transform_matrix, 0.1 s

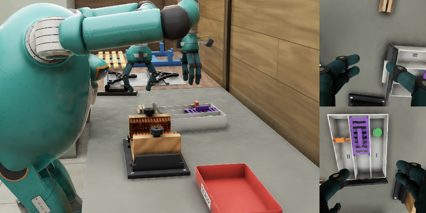R 470 -22 171, 1 -8 -100, 12 -99 8, 79, tips 0 -49 146, 12 48 147, -12 47 147. L 305 59 129, -2 0 -100, 100 10 -2, 44, tips 0 31 145, 12 -30 147, -12 -30 147. Base. Camera 198 -1494 473, 11 96 -26, 99 -12 -1
right matrix: 0.993 0.120 0.006 0.470 0.120 -0.990 -0.079 -0.022 -0.003 0.079 -0.997 0.171; gripper: 0.079; thumb: 0.000 -0.049 0.146; index: 0.012 0.048 0.147; middle: -0.012 0.047 0.147
left matrix: -0.096 0.995 -0.016 0.305 0.995 0.096 -0.001 0.059 0.001 -0.016 -1.000 0.129; gripper: 0.044; thumb: 0.000 0.031 0.145; index: 0.012 -0.030 0.147; middle: -0.012 -0.030 0.147
base: 0.000 0.000 0.000

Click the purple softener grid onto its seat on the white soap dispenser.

done
